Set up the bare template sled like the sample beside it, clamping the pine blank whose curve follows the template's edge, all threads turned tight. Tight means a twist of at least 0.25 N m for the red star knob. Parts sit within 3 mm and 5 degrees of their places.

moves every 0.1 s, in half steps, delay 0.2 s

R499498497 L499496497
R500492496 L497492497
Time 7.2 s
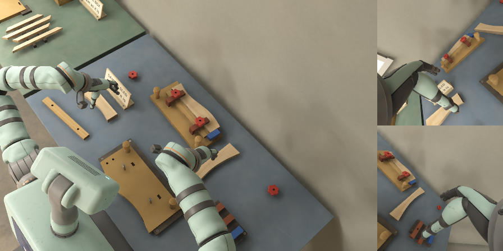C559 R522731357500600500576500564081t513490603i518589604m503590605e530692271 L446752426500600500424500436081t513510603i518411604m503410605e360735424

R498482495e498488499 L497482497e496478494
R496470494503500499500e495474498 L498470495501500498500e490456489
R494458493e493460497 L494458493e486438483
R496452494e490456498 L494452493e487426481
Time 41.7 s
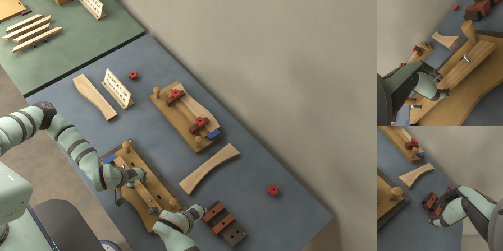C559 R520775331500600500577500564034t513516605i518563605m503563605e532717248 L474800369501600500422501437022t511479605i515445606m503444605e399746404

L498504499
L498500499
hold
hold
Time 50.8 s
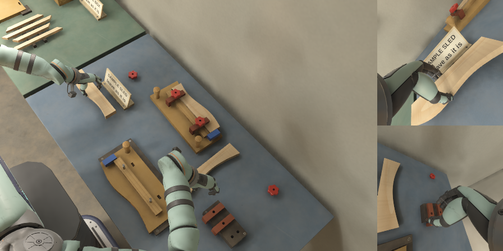C559 R529773355500600500600500490034t513516605i518563605m503563605e508715283 L422795468500600500423500436044t513490604i518433605m503432605e337720448

L526424426
L536454402
L544478390e551532507
L544492386e566544505
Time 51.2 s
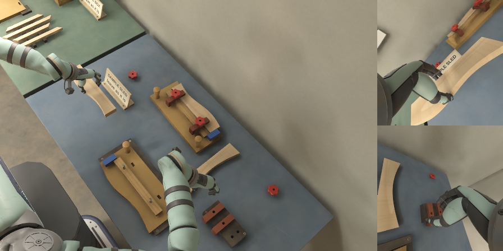C559 R529773355500600500600500490034t513516605i518563605m503563605e508715283 L426778456500600500423500436044t512490604i518433605m503432605e337711450

L543496388e572554499
L543496388e582558492
L541498387e592558484
L541496387
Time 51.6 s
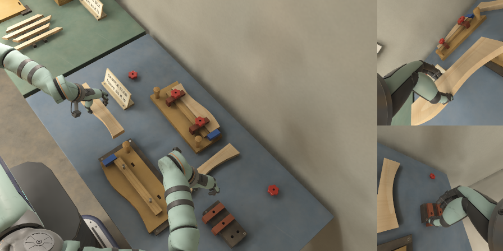C559 R529773355500600500600500490034t513516605i518563605m503563605e508715283 L437777428500600500423500436044t512490604i518433605m503432605e354724450

L541496387
L541498387
L542496390
L540496389e601538435
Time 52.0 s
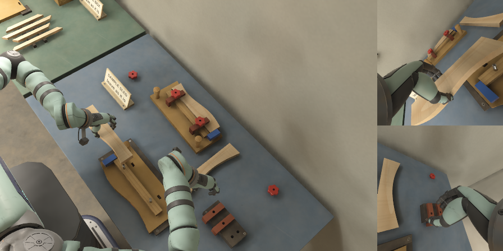C559 R529773355500600500600500490034t513516605i518563605m503563605e508715283 L447777403500600500423500436044t512490604i518433605m503432605e376737442

L540496389e596530426
L540500389498502499500e586528418
L539510391e575524413
L535524400e561522415
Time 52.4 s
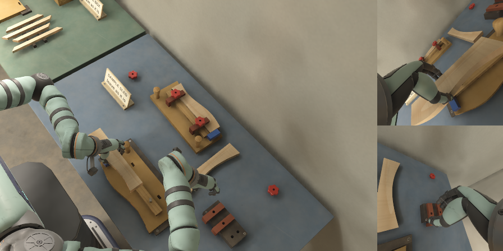C559 R529774355500600500600500490034t513516605i518563605m503563605e508715283 L457777379500600500423500436044t512490604i518433605m503432605e397745425

L525542428e535514439
L511556459e514510467
L502552486e503506488
L497540501e498504499
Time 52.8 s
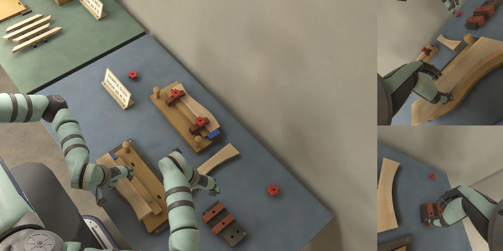C559 R529774355500600500600500490034t513516605i518563605m503563605e508715283 L463785363500600500423500436044t512490604i518433605m503432605e406748413

L497524503e497500501
L497512501
L497504501
hold
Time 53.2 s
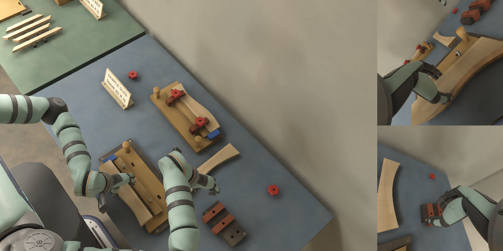C559 R529773355500600500600500490034t513516605i518563605m503563605e508715283 L463793362500600500423500437044t512490604i518433605m503432605e406749411

hold
hold
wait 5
L495498502
hold
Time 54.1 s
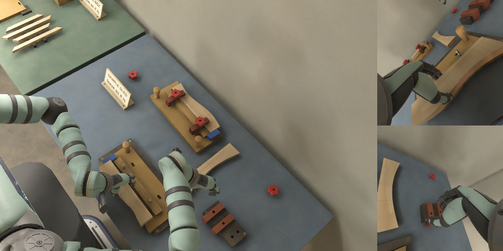C559 R529774355500600500600500490034t513516605i518563605m503563605e508715283 L463794362500600499423500437044t512490604i518433605m503432605e406749411

hold
hold
L496502500502498501500
L493508501502496501500
L493512501500496500500
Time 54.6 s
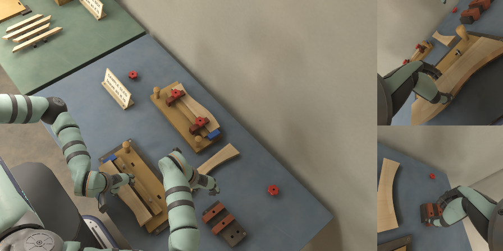C559 R529774355500600500600500490034t513516605i518563605m503563605e508715283 L463794362500600499423500437044t512490604i518433605m503432605e405749412

L496514500
L497516501
L497514501
L498508499t501477496m501508499
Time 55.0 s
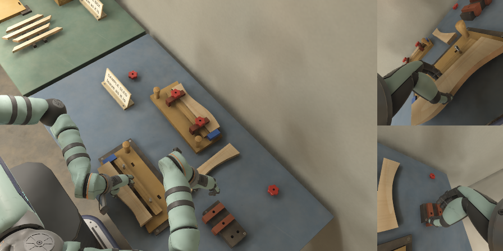C559 R529774355500600500600500490034t513516605i518563605m503563605e508715283 L462798362500600500424500435044t512490604i518433605m503432605e404751411

L498504499
hold
L496498500
hold
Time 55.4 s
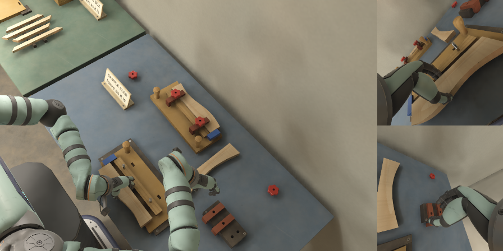C559 R529774355500600500600500490034t513516605i518563605m503563605e508715283 L462800362500600500424500435044t512490604i518433605m504432605e404751410

hold
L499498502t501483498i499511499m500506499
Lt500494500i500504500m500502500
Lt500501500i500499500m500499500
L498496499501500498500t500501500i500499500
L496494498506500492500t500501500i500498500m500498500
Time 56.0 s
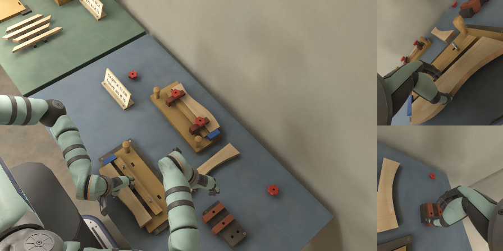C559 R529774355500600500600500490034t513516605i518563605m503563605e508715283 L462800362500600500424500435046t512491605i518433605m504432605e404751410

L495492498513500486500t500502500i500498500m500497500e501504494
L499492502512500488500t501505500i500494500m500494500e504500495
L504494506508500492500i500494500e504496500
L507496510t501503500
